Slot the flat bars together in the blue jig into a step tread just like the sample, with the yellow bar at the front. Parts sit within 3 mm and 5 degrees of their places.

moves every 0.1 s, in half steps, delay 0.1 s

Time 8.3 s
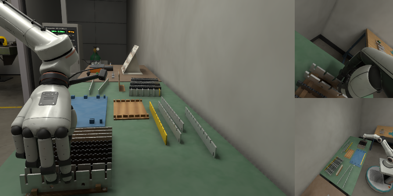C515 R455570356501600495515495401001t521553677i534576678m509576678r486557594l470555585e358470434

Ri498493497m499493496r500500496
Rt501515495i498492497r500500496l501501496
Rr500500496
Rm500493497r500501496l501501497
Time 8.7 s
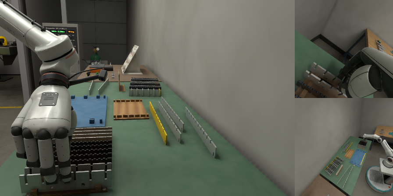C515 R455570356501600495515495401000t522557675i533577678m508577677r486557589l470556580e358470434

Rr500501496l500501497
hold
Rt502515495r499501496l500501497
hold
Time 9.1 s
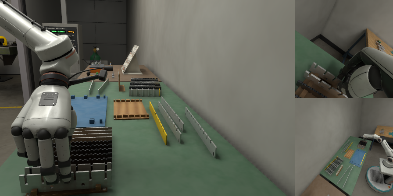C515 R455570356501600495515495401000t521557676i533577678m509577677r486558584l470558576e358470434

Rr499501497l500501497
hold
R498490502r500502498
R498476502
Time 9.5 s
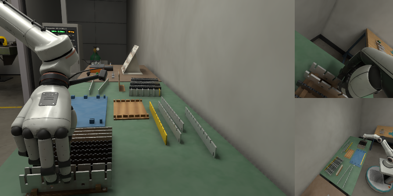C515 R455570356501600495515495401000t522557676i533577678m509577677r486559580l469559573e358470434

R497456505
R494438509
R489436528
R483446554500500502500
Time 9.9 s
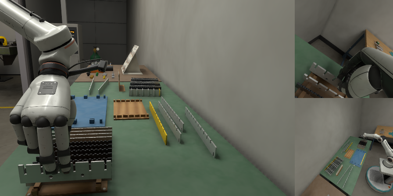C515 R455562356501600495515495401000t522557676i533577678m509577677r486560579l469559572e356467436

R475468579
R472484594
R469496601499500504500
R468500605
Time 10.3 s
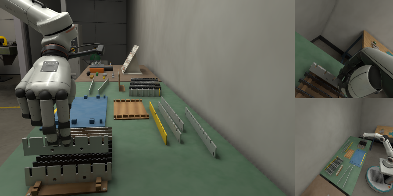C515 R451555371501600495515494401000t522557676i533577678m509577677r486560579l469559572e350456444

R468502607501500504500
R466502608501500504500
R468502607501500504500
R468502607501500504500
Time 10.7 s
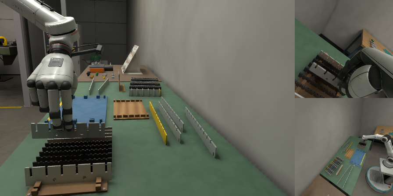C515 R444555394499600493515493401000t522557676i533577678m509577677r486560579l469559572e344449454

R468502607
R468502607501500504500
R468502605501500506500
R468504605
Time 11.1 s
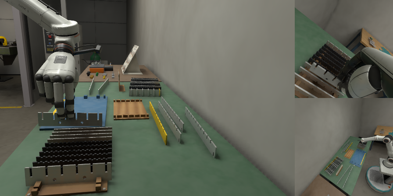C515 R438555416498600492515492401000t522557676i533577678m509577677r486560579l469559572e338444463

R469504603
R469504603503500504500
R473506588501500504500
R476510573
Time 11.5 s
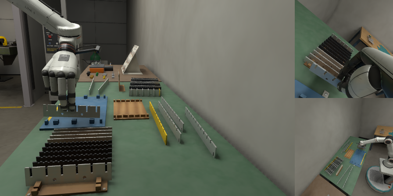C515 R432556439496600492516492402000t522557676i533577678m509577677r486560579l469559572e335442470

R483514552503500504500
R491514530
R494512513
hold
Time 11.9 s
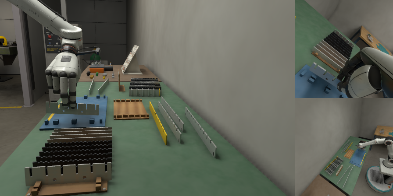C515 R428559450495599491516492402000t522557676i533577678m509577677r486560579l469559572e335442474

hold
hold
hold
hold
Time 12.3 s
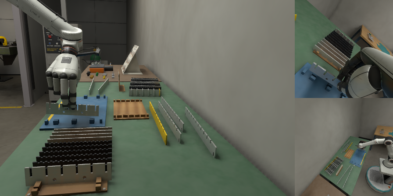C515 R428560451494600492516493401000t522557676i533577678m509577677r486560579l469559572e335442474

R500498498
hold
hold
R498498498
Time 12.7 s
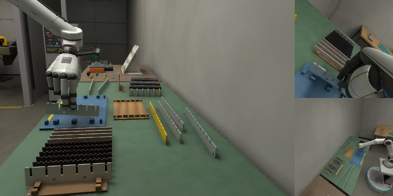C515 R428560451494600492516493401000t522557676i533577678m509577677r486560579l469559572e335442474

hold
hold
hold
hold
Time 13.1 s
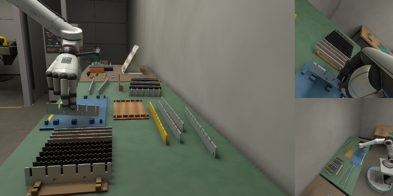C515 R428560451494600492516493401000t522557676i533577678m509577677r486560579l469559572e335442474

hold
hold
hold
hold
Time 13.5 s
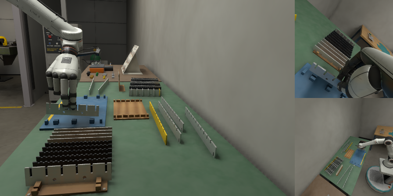C515 R428560451494600492516493401000t522557676i533577678m509577677r486560579l469559572e335442474

hold
hold
hold
hold
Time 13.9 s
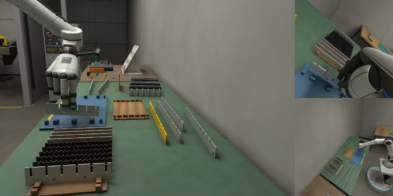C515 R428560451494600492516493401000t522557676i533577678m509577677r486560579l469559572e335442474

hold
hold
hold
hold
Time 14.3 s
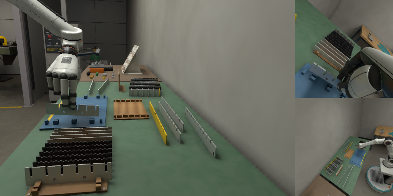C515 R428560451494600492516493401000t522557676i533577678m509577677r486560579l469559572e335442474

hold
hold
hold
hold
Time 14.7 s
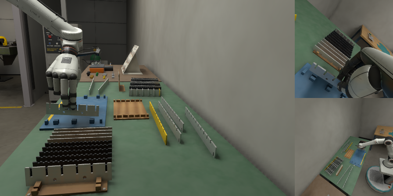C515 R428560451494600492516493401000t522557676i533577678m509577677r486560579l469559572e335442474

hold
hold
hold
hold
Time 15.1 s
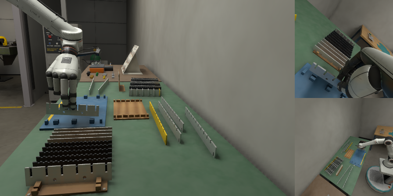C515 R428560451494600492516493401000t522557676i533577678m509577677r486560579l469559572e335442474

hold
hold
R498500500
R498504500498498498500
R496508499
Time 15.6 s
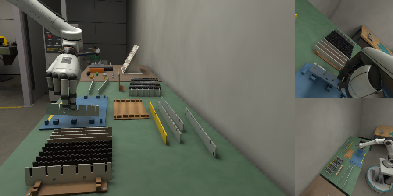C515 R428560451494600492516493401000t522557676i533577678m509577677r486560579l469559572e335442474

R496510499
R498510498
R498510500
R498506502
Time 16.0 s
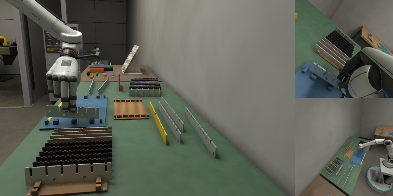C515 R428562451495599491517492402000t522557676i533577678m509577677r486560579l469559572e336443475

R497502507
R497500507
R497500507
R496500503
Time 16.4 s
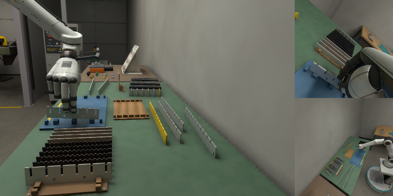C515 R428563452495599491516492402000t522557676i533577678m509577677r486560579l469559572e336443475

R498502498
R499502494502500498500
R501502492
R499502492
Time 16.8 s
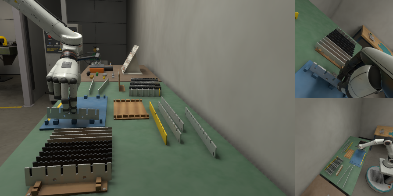C515 R428564452496600492516492402000t522557676i533577678m509577677r486560579l469559572e337443475

R498502500
R499500506500500498500
R500500502
R499502496500500498500
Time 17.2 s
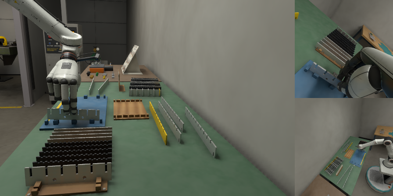C515 R428565452496600492516492402000t522557676i533577678m509577677r486560579l469559572e337443475

R499502496
R500502500500500498500
R498504500501500496500
R496506501501500494500
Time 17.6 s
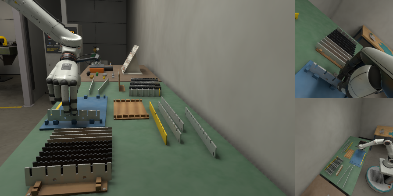C515 R429566452497600492516492402000t521557676i533577678m509577677r486560579l469559572e337443475

R496508499501500494500
R496508499501500496500
R496508499
R496506499500500498500
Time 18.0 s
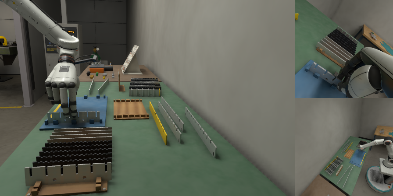C515 R428568451501600493516492402000t522557676i533577678m509577677r486560579l469559572e336443475

R498504498
hold
hold
hold
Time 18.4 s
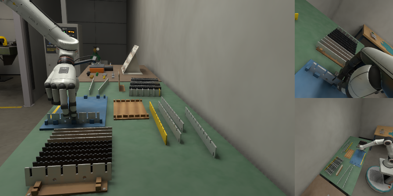C515 R428569451502600492516492402000t522557676i533577678m509577677r486560579l469559572e336443475

hold
hold
hold
hold
hold
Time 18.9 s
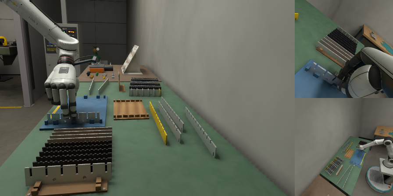C515 R428569451502600492516492402000t522557676i533577678m509577677r486560579l469559572e336443475

hold
hold
hold
hold
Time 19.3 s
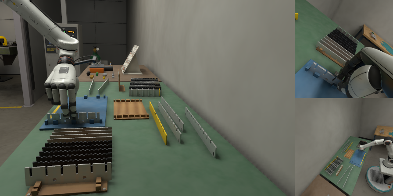C515 R428569451502600492516492402000t522557676i533577678m509577677r486560579l469559572e336443475

hold
hold
hold
hold
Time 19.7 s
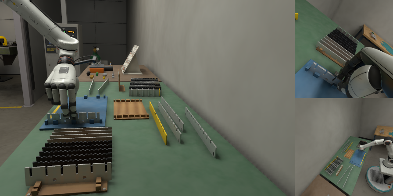C515 R428569451502600492516492402000t522557676i533577678m509577677r486560579l469559572e336443475

hold
hold
hold
hold
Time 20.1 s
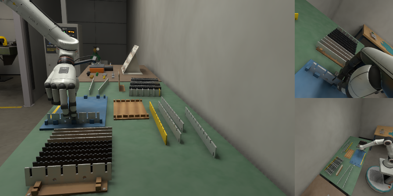C515 R428569451502600492516492402000t522557676i533577678m509577677r486560579l469559572e336443475

hold
hold
hold
hold
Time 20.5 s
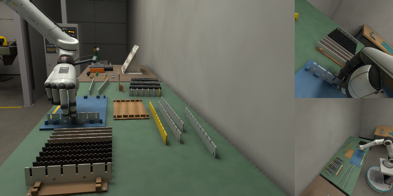C515 R428569451502600492516492402000t522557676i533577678m509577677r486560579l469559572e336443475

hold
hold
hold
hold
